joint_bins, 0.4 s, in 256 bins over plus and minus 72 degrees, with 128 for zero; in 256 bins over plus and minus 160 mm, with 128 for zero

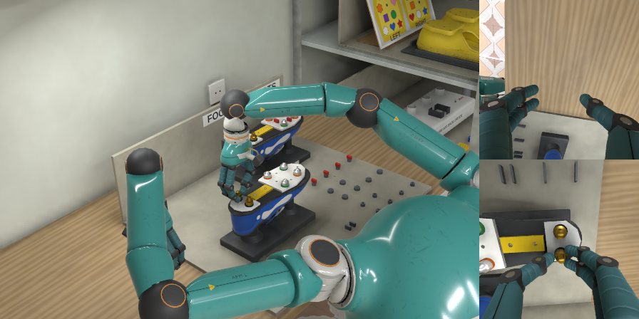R joints 157 11 -102 47 -44 89 137, 486 179 171, -2 4 -100, -28 96 4, 14, tips 0 -15 145, 12 17 147, -12 14 147. L joints 141 122 -83 114 -68 112 49, 349 458 177, 0 -1 -100, 91 41 0, 62, tips 0 40 145, 12 -39 146, -12 -39 147. Torso joints 333. Base. Camera -741 850 1076, 76 -42 -50, -51 -86 -5

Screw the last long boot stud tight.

122 123 139 117 117 138 48 42 128 127 128 128 128 128 128 130 128 128 128 128 128 128 128 128 127 128 128 128 128 128 128 128 128 128 128 128 128 128
